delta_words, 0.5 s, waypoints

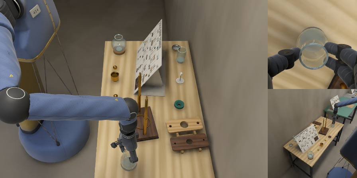R -18 1310 723, 0 100 1, -43 -1 90, 42, tips 0 -32 176, 15 31 178, -15 33 178. Base. Camera 1421, 0 75 66, 100 -1 0

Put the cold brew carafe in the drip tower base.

R left 4 up 23 away 15 ccw 6 close 15t500519494i500485496m500484496 B500500500
